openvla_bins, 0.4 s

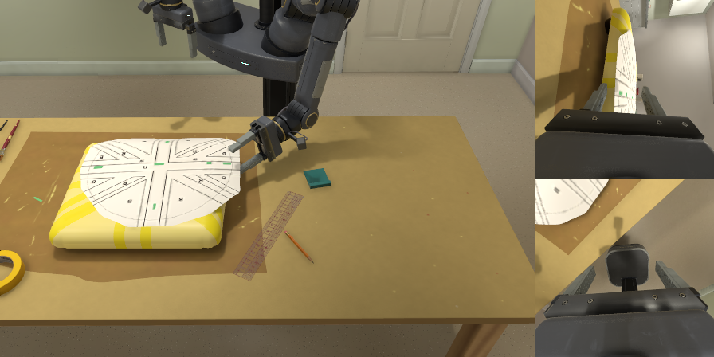R -259 -378 1339, 0 73 68, -82 -39 42, 110. L -76 -51 1200, -76 56 -31, -24 -70 -67, 63. Camera 1626, 0 -73 -68

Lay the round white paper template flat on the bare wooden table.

128 128 128 128 128 128 255 120 135 124 128 128 128 145
